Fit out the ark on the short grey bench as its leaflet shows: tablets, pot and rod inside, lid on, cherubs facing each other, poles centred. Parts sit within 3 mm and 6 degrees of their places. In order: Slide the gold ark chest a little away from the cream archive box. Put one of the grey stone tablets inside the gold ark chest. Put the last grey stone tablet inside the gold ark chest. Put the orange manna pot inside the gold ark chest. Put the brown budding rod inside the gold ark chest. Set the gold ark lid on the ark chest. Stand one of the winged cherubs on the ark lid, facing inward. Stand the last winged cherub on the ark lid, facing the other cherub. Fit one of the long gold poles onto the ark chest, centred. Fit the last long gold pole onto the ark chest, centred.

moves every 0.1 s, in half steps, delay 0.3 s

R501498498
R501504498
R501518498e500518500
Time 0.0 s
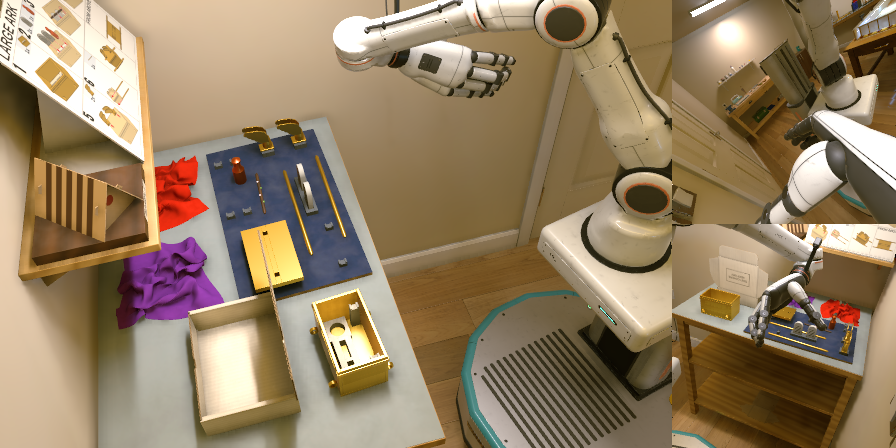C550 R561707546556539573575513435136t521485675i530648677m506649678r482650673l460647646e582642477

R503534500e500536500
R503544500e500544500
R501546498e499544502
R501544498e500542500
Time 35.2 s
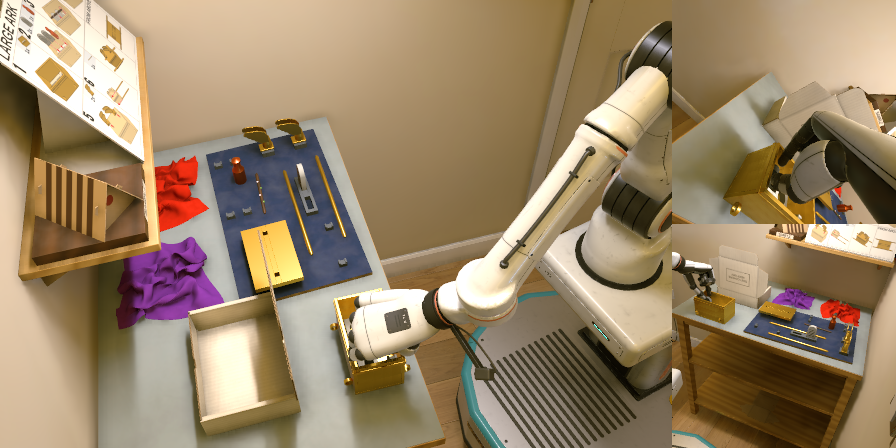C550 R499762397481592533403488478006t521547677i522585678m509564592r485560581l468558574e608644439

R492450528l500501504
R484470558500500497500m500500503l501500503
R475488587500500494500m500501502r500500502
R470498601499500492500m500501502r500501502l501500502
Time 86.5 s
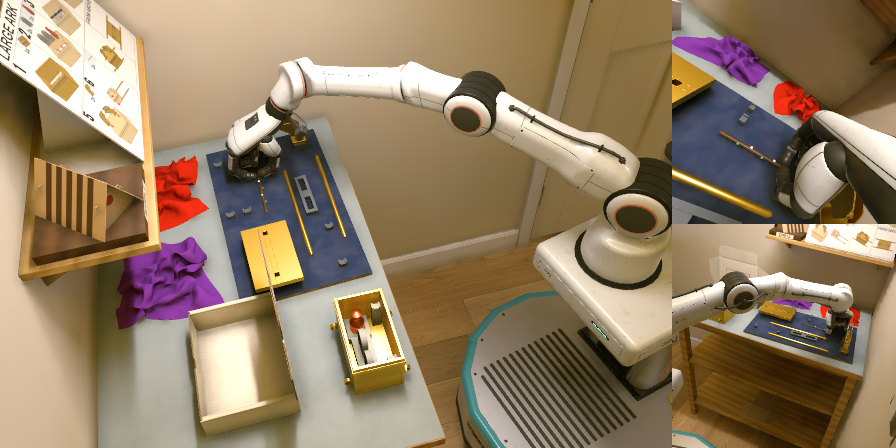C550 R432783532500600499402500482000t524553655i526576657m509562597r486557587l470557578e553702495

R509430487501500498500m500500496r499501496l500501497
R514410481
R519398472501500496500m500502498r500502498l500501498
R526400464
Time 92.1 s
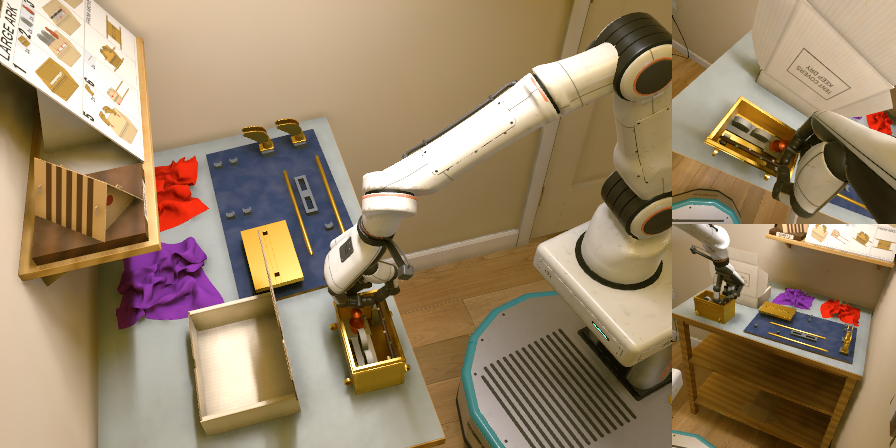C550 R502763424538592511408539492000t524554654i526576657m510564589r485561580l469559573e598645447

Rt501503499i501497498
Rt500501500i500499500
Rt500499500i500501500
Rt500498500i500502500
Rt500497500i500503500
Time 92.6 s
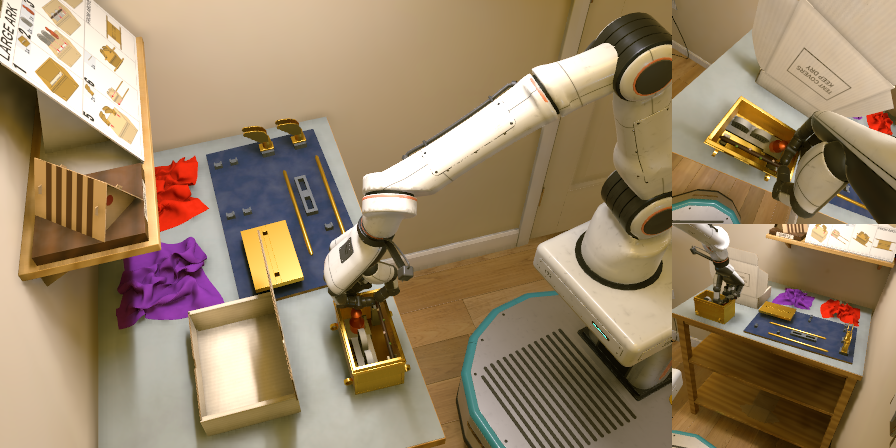C550 R502763424538592511408539493000t524554655i526576657m510564589r485561580l469559573e598645447

Rt500496500i499505500m500499502r500499501l500499501
Rt500495500i499507500m500499507r501497504l501497504
Rt500498500i499506499m499499508r500497509l501499504
Rm499500509r500500507l501498507
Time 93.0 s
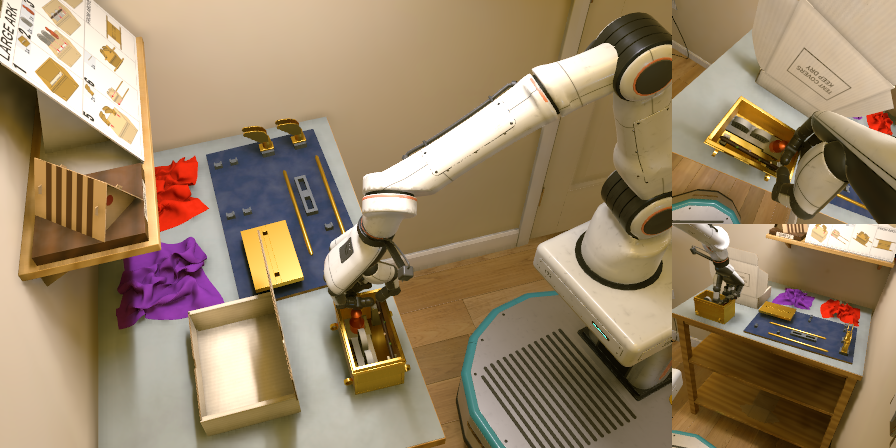C550 R502763424538592511408539493000t524551655i526579657m510564590r485561580l468559573e598645447

Rm499502505r500499505l501499506
Rm500500503r500500503l500500504
Ri500499500m500500503r500500503l501500502
Rm500500503r500500503l501500502
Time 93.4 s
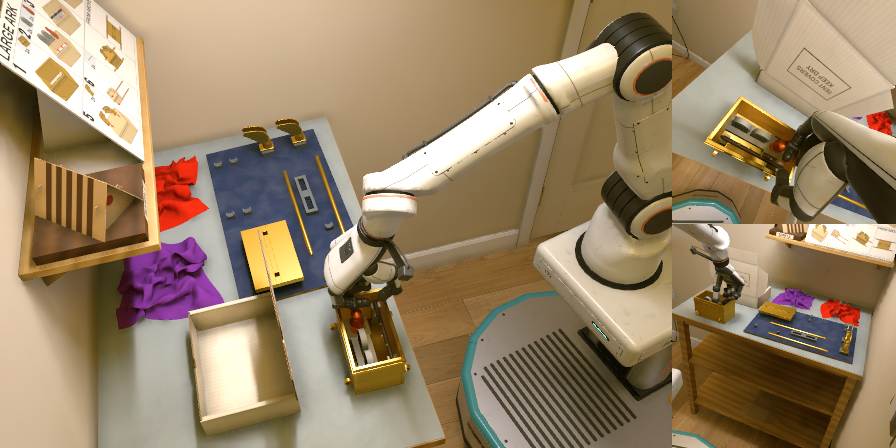C550 R502763424538592511408539493004t524549655i525585657m509563599r486558588l469556580e598645447

Rm500500503r500500503l501500502
Rm500500503l500499502
Rr500499502
Rm500499502
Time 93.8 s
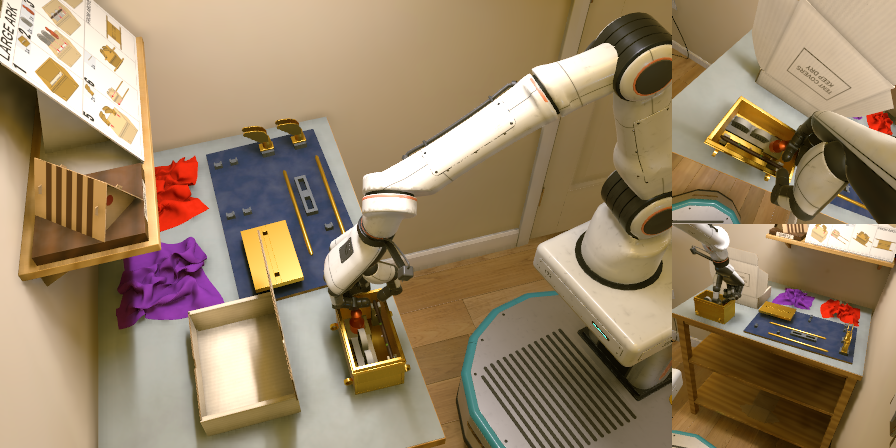C550 R502763424538592511408539493004t524549655i525585657m509563603r486558592l470556583e598645447

R503488500
R503466500l501500500
R500446503499498502500
R499436507498496506500
R497436516494494510500
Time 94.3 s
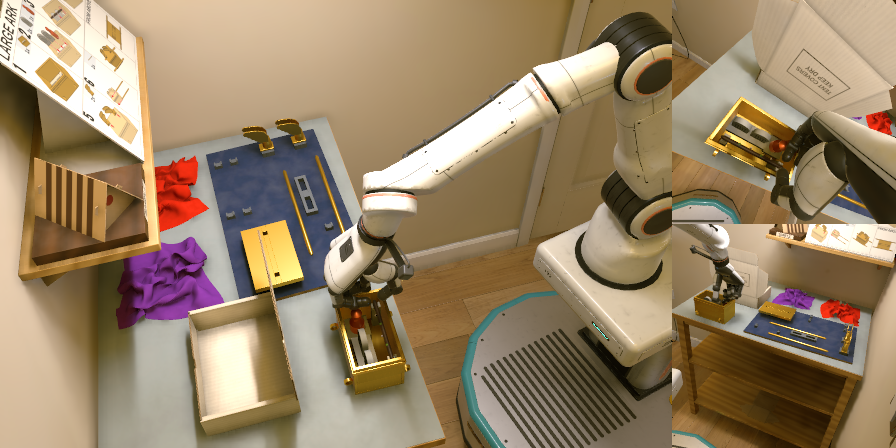C550 R503760424538592511408539493003t524549655i525585657m509562605r486557594l469555584e600645447

R494440522490488515500
R492448525488486516500
R493460520488490514500
R497474516492494509500
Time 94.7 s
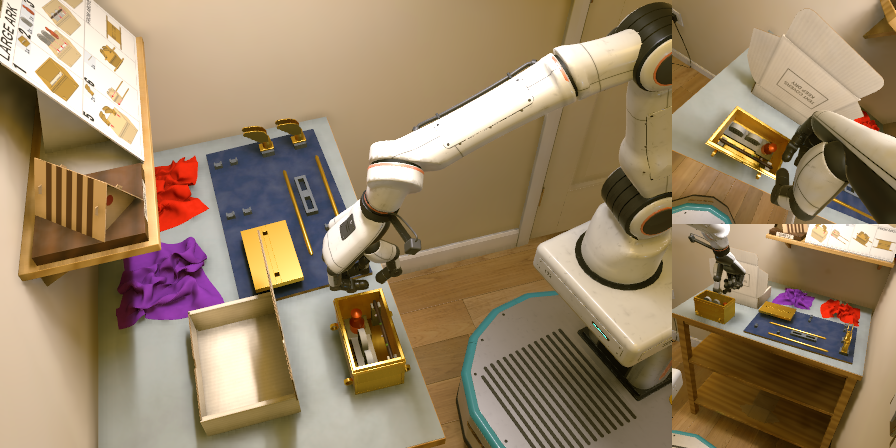C550 R501747427530595508406531486003t524549655i525585657m509562605r486557594l470555584e608642450

hold
hold
R500500500
hold
